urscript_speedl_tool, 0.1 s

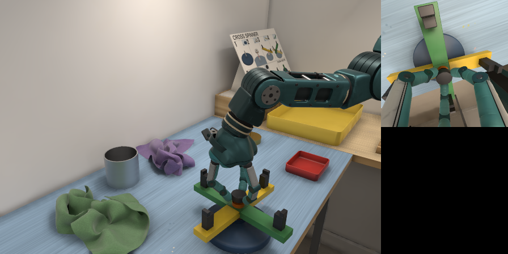R 107 390 540, 18 98 1, 98 -18 5, 30, tips 0 -23 151, 20 11 151, -20 12 152. Camera 487, 0 39 92, 100 0 0

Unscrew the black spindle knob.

speedl(in_tool([0.000, 0.000, 0.000, -0.01, -0.03, 0.22]), a=5)
rq_move(203)
set_thumb([0.000, 0.000, 0.000])
set_index([0.021, 0.000, 0.001])
set_middle([-0.022, 0.001, 0.001])
